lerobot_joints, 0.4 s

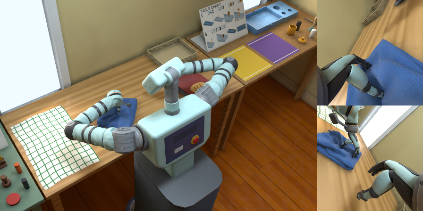R joints 52 86 -44 139 70 -55 58, 441 -187 122, 15 10 -98, 80 57 18, 59, tips 12 3 105, 18 75 106, 3 76 105. L joints 69 41 -65 111 62 -77 71, 495 14 19, 2 -1 -100, -81 59 -2, 70, tips 11 3 105, 17 -79 107, 4 -81 105. Torso joints 190. Base. Camera -669 703 1491, 52 -44 -73, -60 -80 6
{"right_j1.pos": 51.6, "right_j2.pos": 85.9, "right_j3.pos": -43.6, "right_j4.pos": 138.7, "right_j5.pos": 70.1, "right_j6.pos": -55.4, "right_j7.pos": 58.1, "right_grip.pos": 74, "right_thumb_x.pos": 12.4, "right_thumb_y.pos": 3.4, "right_thumb_z.pos": 104.9, "right_index_x.pos": 17.5, "right_index_y.pos": 75.1, "right_index_z.pos": 105.5, "right_middle_x.pos": 3.1, "right_middle_y.pos": 75.5, "right_middle_z.pos": 105.1, "left_j1.pos": 68.5, "left_j2.pos": 41.4, "left_j3.pos": -65.3, "left_j4.pos": 110.5, "left_j5.pos": 62.0, "left_j6.pos": -76.8, "left_j7.pos": 70.7, "left_grip.pos": 87, "left_thumb_x.pos": 11.0, "left_thumb_y.pos": 2.5, "left_thumb_z.pos": 104.6, "left_index_x.pos": 17.4, "left_index_y.pos": -79.0, "left_index_z.pos": 107.1, "left_middle_x.pos": 3.6, "left_middle_y.pos": -81.5, "left_middle_z.pos": 105.1, "t1.pos": 189.6, "forward.pos": 0.0, "left.pos": 0.0, "turn_left.pos": 0.0}

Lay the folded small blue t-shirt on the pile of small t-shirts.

{"right_j1.pos": 51.6, "right_j2.pos": 85.8, "right_j3.pos": -43.6, "right_j4.pos": 138.7, "right_j5.pos": 70.1, "right_j6.pos": -55.4, "right_j7.pos": 58.0, "right_grip.pos": 74, "right_thumb_x.pos": 12.5, "right_thumb_y.pos": 3.3, "right_thumb_z.pos": 104.9, "right_index_x.pos": 17.5, "right_index_y.pos": 75.3, "right_index_z.pos": 105.5, "right_middle_x.pos": 3.2, "right_middle_y.pos": 75.7, "right_middle_z.pos": 105.1, "left_j1.pos": 68.3, "left_j2.pos": 37.3, "left_j3.pos": -65.4, "left_j4.pos": 111.0, "left_j5.pos": 59.6, "left_j6.pos": -89.7, "left_j7.pos": 89.6, "left_grip.pos": 86, "left_thumb_x.pos": 13.1, "left_thumb_y.pos": 2.2, "left_thumb_z.pos": 104.8, "left_index_x.pos": 17.4, "left_index_y.pos": -82.3, "left_index_z.pos": 105.2, "left_middle_x.pos": 3.5, "left_middle_y.pos": -81.1, "left_middle_z.pos": 105.5, "t1.pos": 189.5, "forward.pos": 0.0, "left.pos": 0.1, "turn_left.pos": 0.0}
